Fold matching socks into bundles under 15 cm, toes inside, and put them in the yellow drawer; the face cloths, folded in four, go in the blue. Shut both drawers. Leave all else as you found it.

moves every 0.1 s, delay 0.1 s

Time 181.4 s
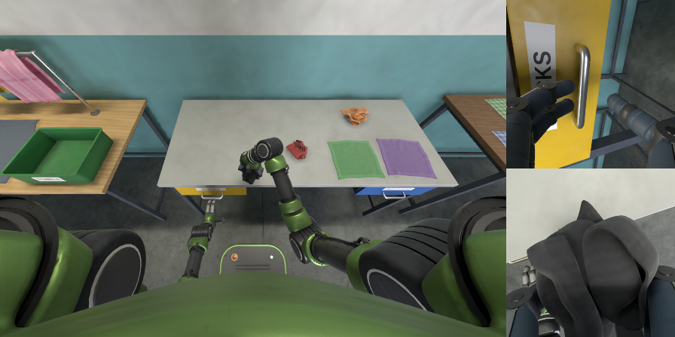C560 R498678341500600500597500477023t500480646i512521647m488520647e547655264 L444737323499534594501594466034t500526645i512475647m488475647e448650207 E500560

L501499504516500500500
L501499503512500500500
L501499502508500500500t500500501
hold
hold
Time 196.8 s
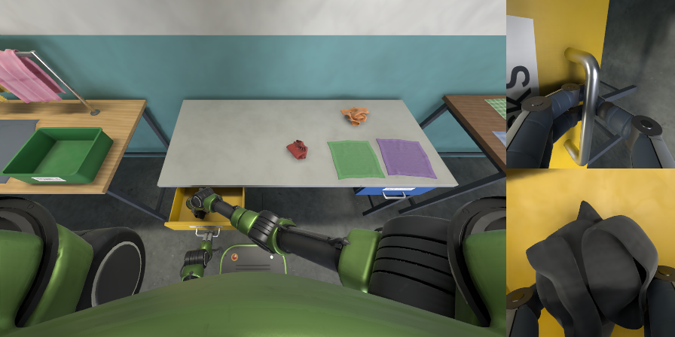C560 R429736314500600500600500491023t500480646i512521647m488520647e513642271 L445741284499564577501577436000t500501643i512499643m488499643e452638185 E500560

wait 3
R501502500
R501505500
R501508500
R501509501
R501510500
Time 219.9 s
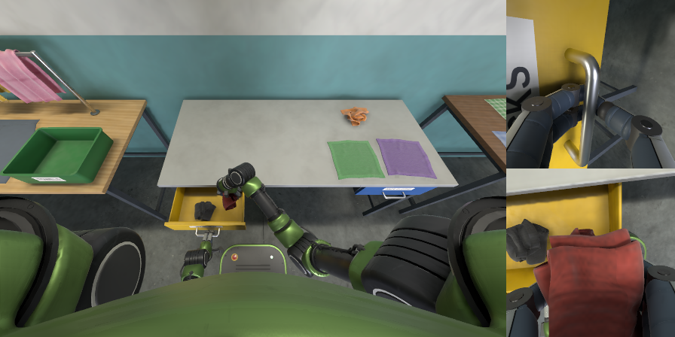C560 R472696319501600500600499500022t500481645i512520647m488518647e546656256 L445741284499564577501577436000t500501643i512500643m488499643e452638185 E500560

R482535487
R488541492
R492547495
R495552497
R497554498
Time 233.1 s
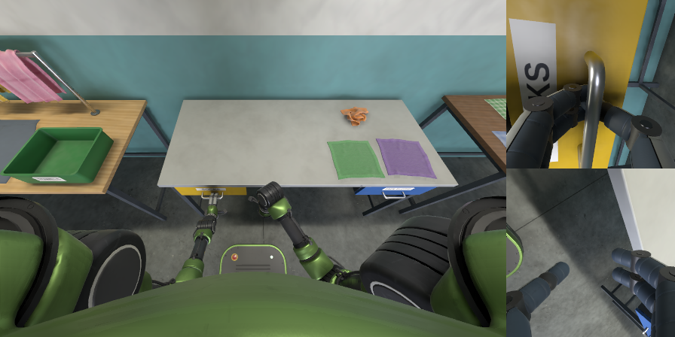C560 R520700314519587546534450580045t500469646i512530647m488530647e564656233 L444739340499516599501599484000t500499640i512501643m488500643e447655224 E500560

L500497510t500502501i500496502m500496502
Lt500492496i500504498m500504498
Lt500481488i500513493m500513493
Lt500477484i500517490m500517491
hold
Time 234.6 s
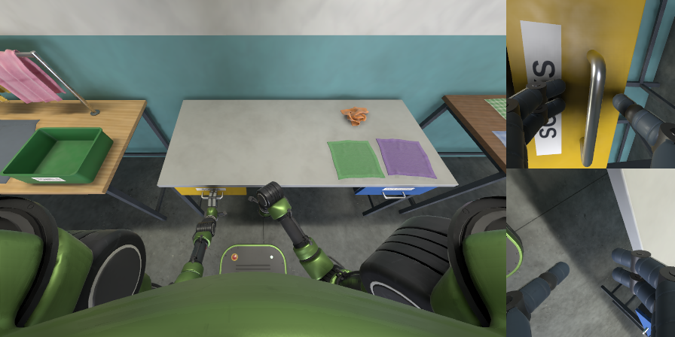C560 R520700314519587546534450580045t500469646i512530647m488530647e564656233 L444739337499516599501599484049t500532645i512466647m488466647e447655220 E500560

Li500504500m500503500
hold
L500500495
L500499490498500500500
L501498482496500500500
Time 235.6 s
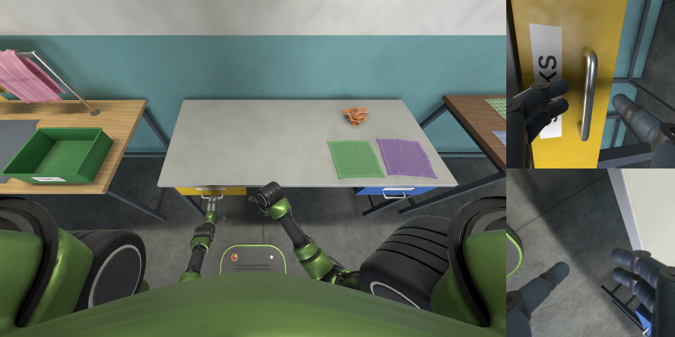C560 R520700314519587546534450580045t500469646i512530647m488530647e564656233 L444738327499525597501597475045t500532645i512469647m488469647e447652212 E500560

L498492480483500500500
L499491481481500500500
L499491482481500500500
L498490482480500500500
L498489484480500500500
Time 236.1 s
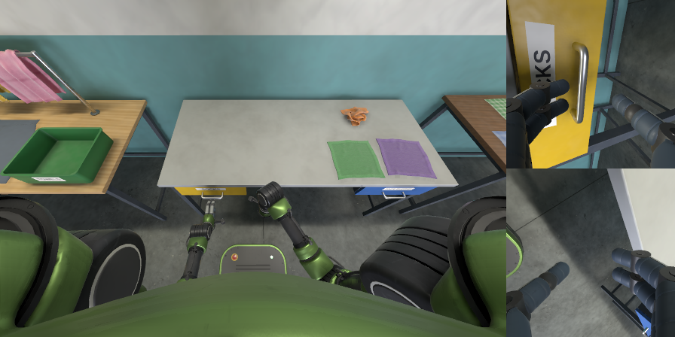C560 R520700314519587546534450580045t500469646i512530647m488530647e564656233 L444735319499549587501587451045t500532645i512469647m488469647e448649204 E500560

L498489485480500500500
L498489487480500500500
L497488488481500500500
L497487491481500500500
L497487493482500500500
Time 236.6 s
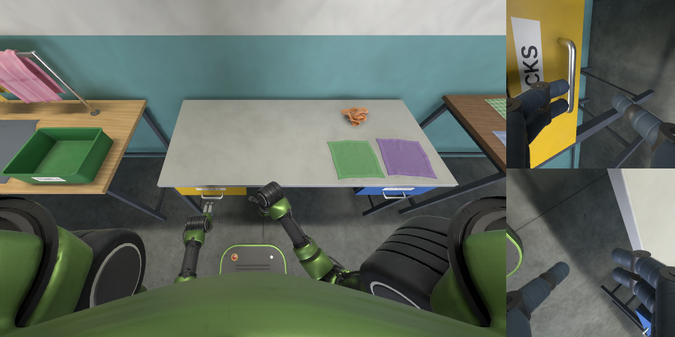C560 R520700314519587546534450580045t500469646i512530647m488530647e564656233 L443731314499568573501573432045t500532645i512469647m488469647e448649205 E500560

L497489495483500500500
L497491497486500500500
L498493498490500500500
L499495499494500500500
hold
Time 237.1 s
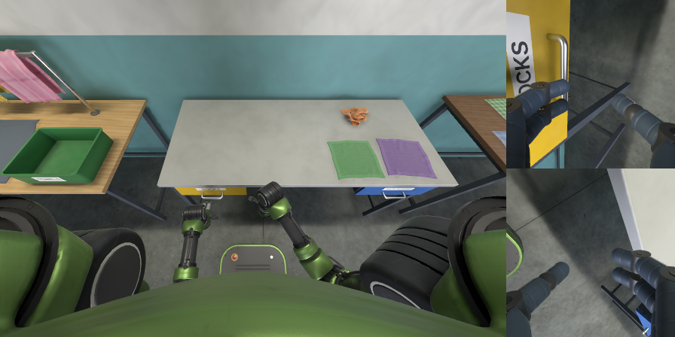C560 R520700314519587546534450580045t500469646i512530647m488530647e564656233 L442728312500581559501559419045t500532645i512469647m488469647e449651210 E500560

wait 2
L500500500
hold
R500498499 L500499500
R500494499e500495500 L500494500e500495500
R500488499e500488500 L500488499e500488500
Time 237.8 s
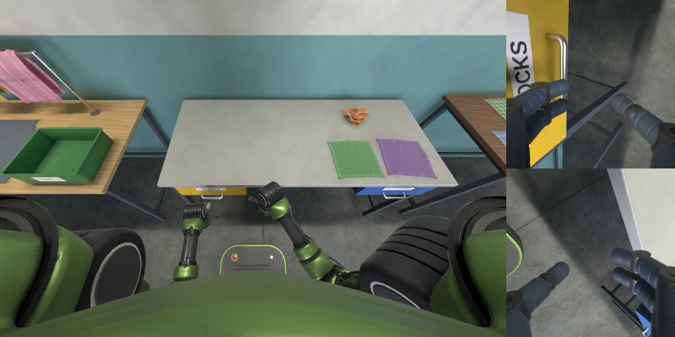C560 R520700314519587546534450580045t500469646i512530647m488530647e564656233 L442728312500582558501558418045t500532645i512469647m488469647e448652211 E500560

R500480500e500480500 L500480499e500480500
R500473500e500475500 L500473499e500474500
R500467500e499472501 L500467499e500471499
R500465499e500471501 L500465500e500470499
R500467499e500471500 L500467500e500470500
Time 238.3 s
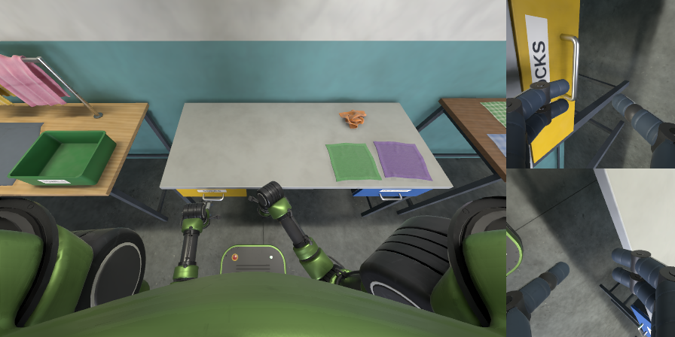C560 R521697314520587546534450580045t500469646i512530647m488530647e564655232 L442724312500582558501558418045t500532645i512469647m488469647e449650210 E500560

R500469499e500471500 L500469500e499471500
R500470500e500471500 L500470500e499471500
R500471500e500471500 L500471499e499471500
R500471500e500471500 L500471499e499471500
R501470499e500471500 L501470499e499471500
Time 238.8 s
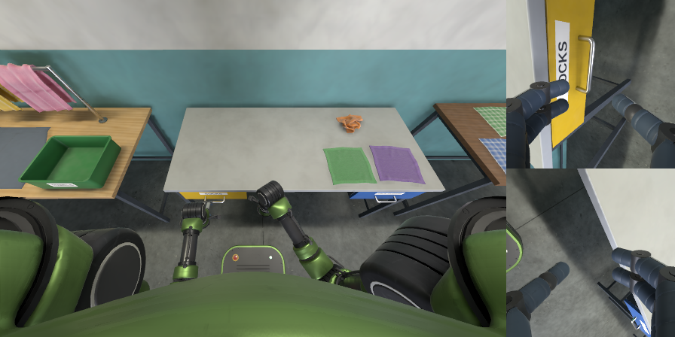C560 R519695316520587546534450580045t500469646i512530647m488530647e562654235 L441723315500582558501558418045t500532645i512469647m488469647e447649213 E500560

R501471499e500471500 L501471499e499471500
R500471499e500471500 L501471500e499471500
R500472499e500471500 L500472499e500471501
R500471499e500471500 L500471500e500471501
R500471500e500471500 L500470499e500471500
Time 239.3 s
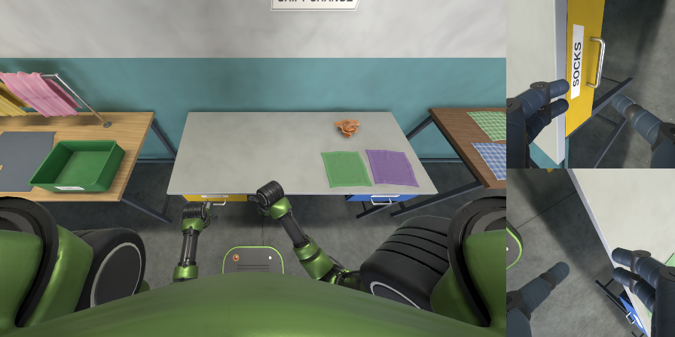C560 R520696315519587546534450580045t500469646i512530647m488530647e564653234 L441723312499582558501558418045t500532645i512469647m488469647e448649211 E500560

R500471500e500471500 L500471500e500471500
R500471500e500471500 L500471499e500471500
R500472499e500471500 L500473499e500471501
R500476499e501471499 L500476499e500471501
R500482499e501475499 L500482499e500476502
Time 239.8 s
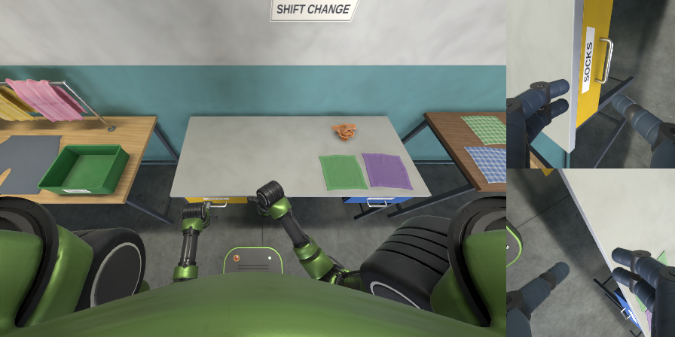C560 R519693315520587546535450579045t500469646i512530647m488530647e561652233 L440721314501582558500558418045t500532645i512469647m488469647e445648213 E500560

L500489500
R501495499
hold
hold
hold
hold
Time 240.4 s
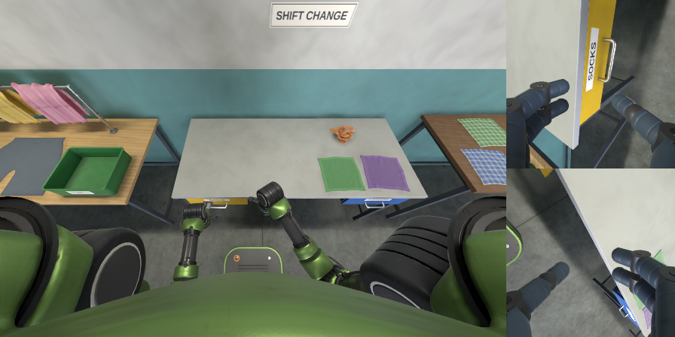C560 R521698317519587546534450580045t500469646i512530647m488530647e565654235 L442726314499582558501558418045t500532645i512469647m488469647e449650213 E500560

B500499500
B502494500
B504487500
B507480500
B509473500
B512467500
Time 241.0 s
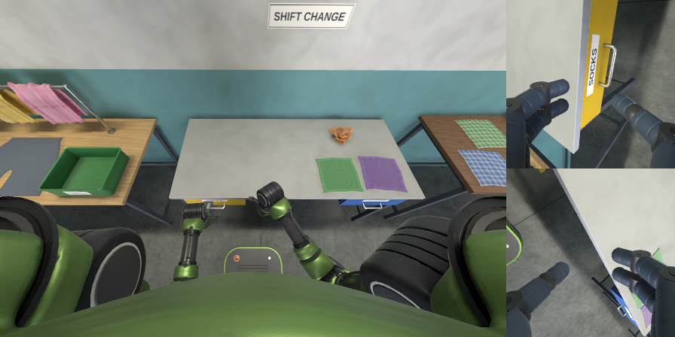C560 R522697317521587546535450579045t500469646i512530647m488530647e564653235 L443724317501582558499558418045t500532645i512469647m488469647e448648216 E500560

B513460500
B515455500
B517449500
B519445500
B520440500
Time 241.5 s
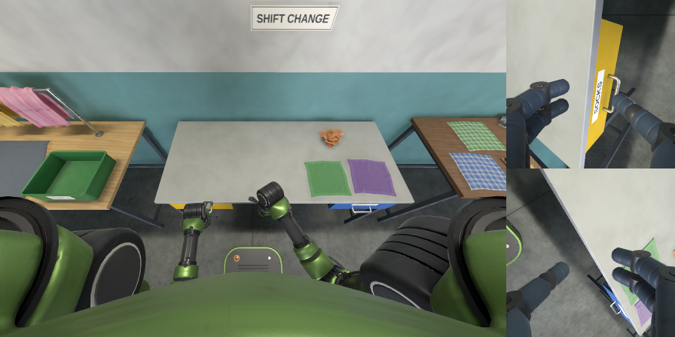C560 R531697319520587546534450580045t500468646i512530647m488530647e574653238 L452725317500582558501558418045t500532645i512469647m488469647e459648216 E500560

L502499500 B521437501
B523433501
B524431500
B524429500
B524428500
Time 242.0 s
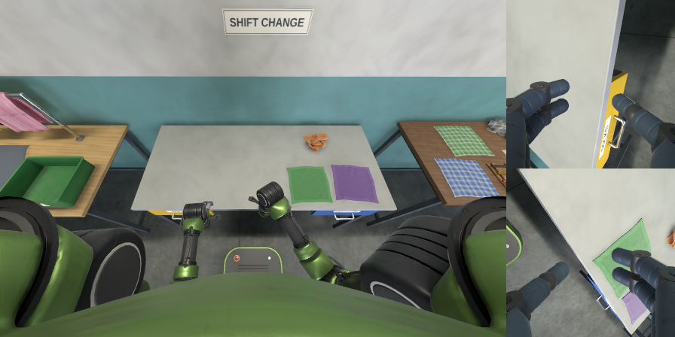C560 R526699320520587546535450580045t500469646i512530647m488530647e569655238 L447727318500582558500558418045t500532645i512469647m488469647e453651217 E500560

B524426500
B525426500
B524428501
B524430501
B523431500
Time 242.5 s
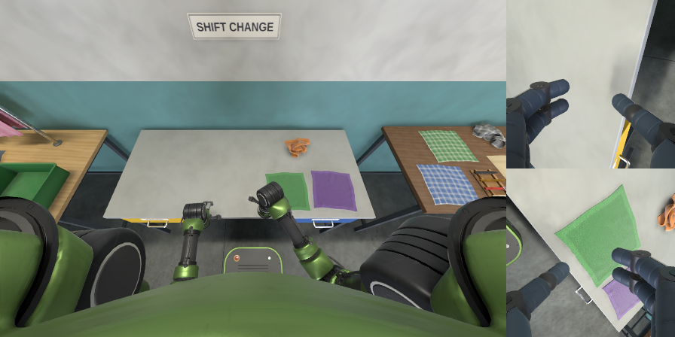C560 R529699319519587546534450580045t500469646i512530647m488530647e572655237 L450727316499582558501558418045t500532645i512469647m488469647e457651215 E500560

B523434500
B521437500
B520442500
B518446500
B516451500
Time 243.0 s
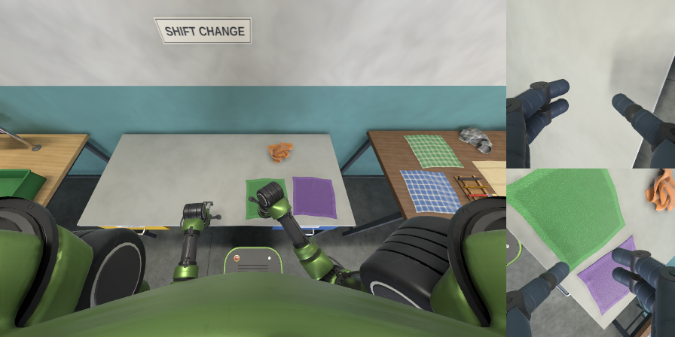C560 R522703321520587546535450580045t500469646i512530647m488530647e562659238 L443730319500582558500558418045t500532645i512469647m488469647e446654217 E500560

L498500499500500500500 B514456500
B513462500
B511469500
B508475500
B506482500
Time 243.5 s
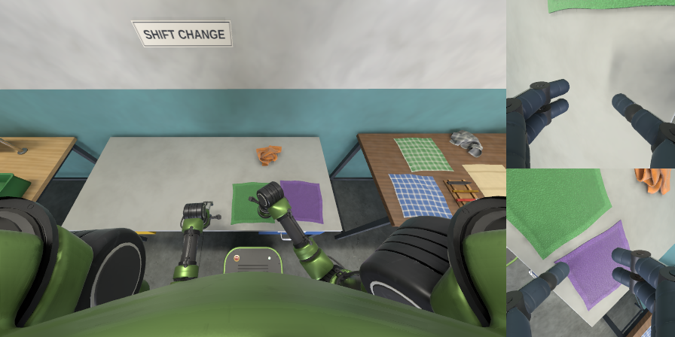C560 R524700315519587546534450580045t500469646i512530647m488530647e565656233 L445727313499582557501557418045t500532645i512469647m488469647e450651212 E500560

B504489500
hold
hold
R498500499t500501500i500499500m500499500 L499500499t500499500i500501500m500501500
R500504503501497500500t500505500i500495500m500495500 L504501502498500500500t500495500i500505500m500505500
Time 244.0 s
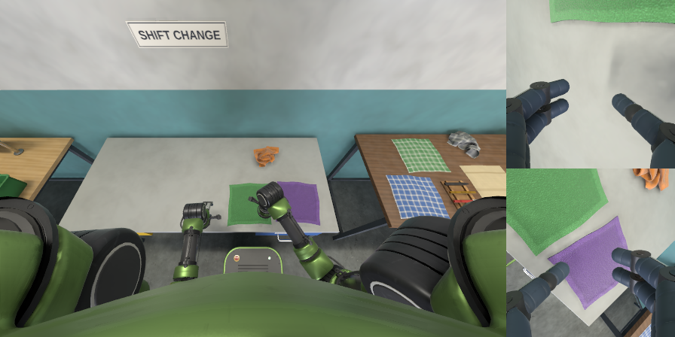C560 R519698315520587546534450580045t500469646i512530647m488530647e562654234 L440726314500582557501557418045t500532645i512470647m488469647e446650213 E500560

R502509509503494500500 L511503507496500500500
R504516515505490499500t500504499i500498500m500498500 L518505512493500500500t500499500i500501500m500501500
R504521520506487499500t500512496i500491498m500491498 L523507515491499500500t500492498i500506499m500506499
R504524523507485498500t500504499i500497499m500497499 L526507518489499500500t500499500i500501500m500501500
R503525524507485499500t500509497i500493498m500493498 L527508518488499500500t500493499i500506499m500506499
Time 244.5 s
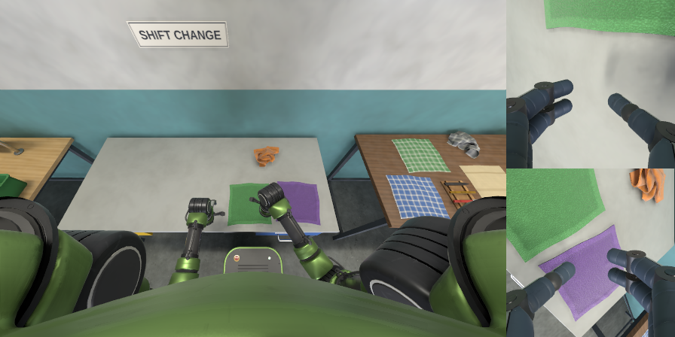C559 R521704327516584551526446580029t500478644i512524646m488524646e562655240 L446729324500586552500552414034t500525645i512475646m488474646e444653225 E500560

R502525524507484499500t500495502i500503501m500503501 L527508518488500499500t500502501i500499500m500500501
R503525524507484499500 L527508518488500499500
R503525524508484499500 L527508518489500499500i500498501
R504525524508484499500 L528507519489500500500m500499500
R504525523508485499500 L527507518489499500500
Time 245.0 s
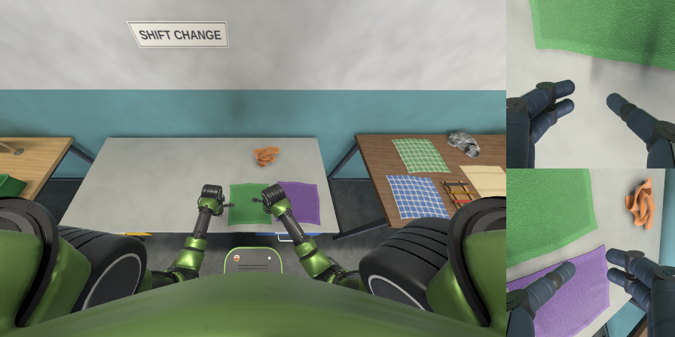C559 R522714337505579561509439578033t500475645i512525646m488525646e561656240 L457732331500593538501538407034t500526645i512475646m488475647e443656241 E500560

R503523521507486499500 L525507517489499500500
R503520518506488499500 L521506514491499499500
R502516514505490499500 L517505511493500499500
R501510509 L511502506495500499500
hold
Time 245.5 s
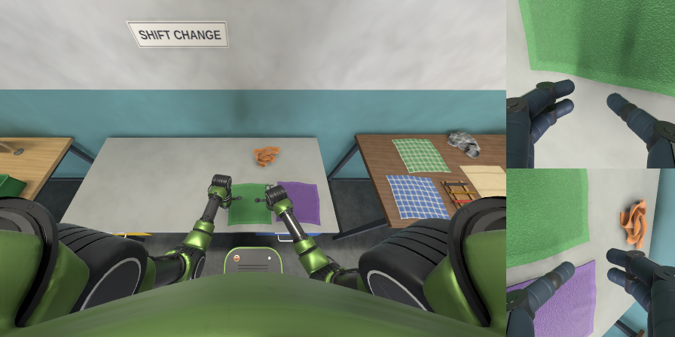C559 R523722344495574567495432574034t500474645i512525646m488525646e559656241 L465735336500597526502526403034t500526645i512475647m488475647e446656256 E500560

L502500500
hold
hold
hold
hold
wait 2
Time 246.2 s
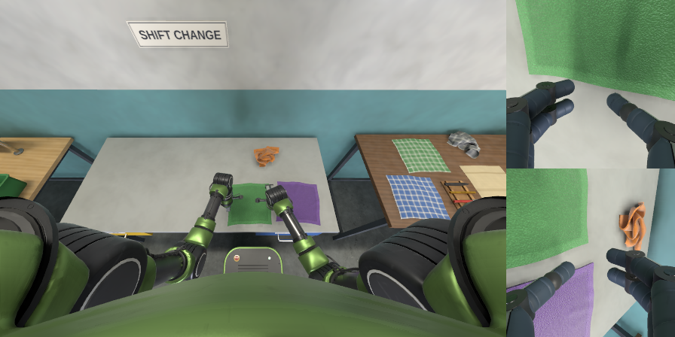C559 R523723345494573568494432573034t500474645i512525646m488525646e559656242 L466735337500597524502524403034t500526645i512475647m488475647e447656259 E500560

R501499498 L500500500
hold
hold
R500499499
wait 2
R499500498497500500500 L501500500499500500500
R499501497494500499500 L501502501497500500500
R499503496489501499500 L502504502495500500500
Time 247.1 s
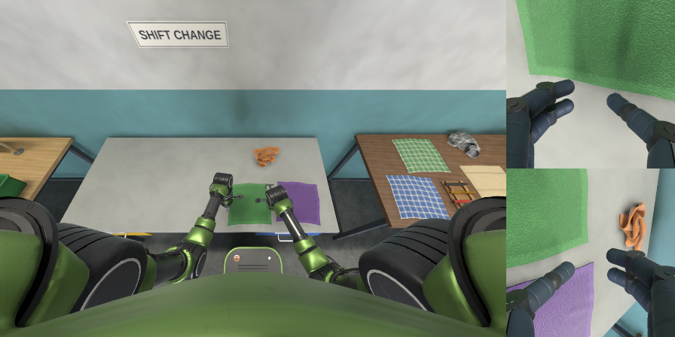C559 R523723345494573568494432573034t500474645i512525646m488525646e559656242 L466736337500597524502524403034t500526645i512475647m488475647e447656260 E500560

R499506495486501499500 L503506503494500500500
R499509494484502499500 L503507503493500500500
R498511495483502499500 L503507504492500500500
R498513495483502499500 L502508503492500500500
R498514496483502499500 L502509503492500500500
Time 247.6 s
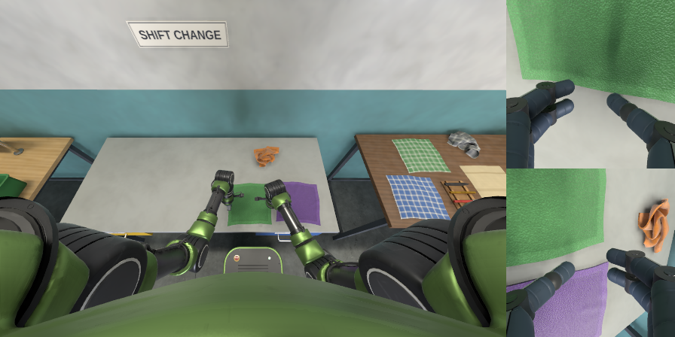C559 R522726343496585553495447585034t500474645i512525646m488525646e555656251 L467738339500599515502515401034t500526645i512475647m488475647e449655268 E500560

R499516496483501499500 L502510502492500500500
R499518496483501499500 L502510502492500500500
R500520497483502499500 L501510502492500500500
R499521497483502499500 L501511501493500500500
R499522498483502499500 L501511500494500500500
